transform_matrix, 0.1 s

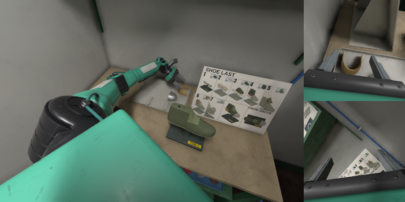R 607 -242 381, 91 40 7, 34 -67 -66, 110. L 730 419 84, 35 -77 -53, -91 -41 0, 78. Base. Head 47 49. Camera 108 58 690, 44 48 -76, 73 -68 0
right matrix: 0.217 0.343 0.914 0.607 -0.626 -0.670 0.400 -0.242 0.749 -0.659 0.069 0.381; gripper: 0.110
left matrix: 0.218 -0.910 0.352 0.730 -0.479 -0.414 -0.774 0.419 0.850 0.000 -0.526 0.084; gripper: 0.078
base: 0.000 0.000 0.000
head: 0.825 0.856

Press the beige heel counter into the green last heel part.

right matrix: 0.217 0.343 0.914 0.607 -0.627 -0.669 0.400 -0.242 0.748 -0.659 0.070 0.381
left matrix: 0.218 -0.909 0.354 0.739 -0.480 -0.416 -0.772 0.402 0.849 -0.002 -0.528 0.057
